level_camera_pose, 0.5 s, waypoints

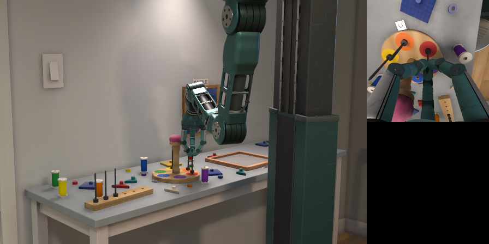R 37 380 1796, -2 100 0, 5 0 -100, 0, tips 0 -8 152, 6 4 152, -9 5 152. Base. Camera 481, 0 15 99, 100 -1 0
R509595699498600500505500400000t500500500i500500500m500500500 B500500500

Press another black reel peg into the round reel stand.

R509594699499600499505499400009t500495500i504502500m496502500
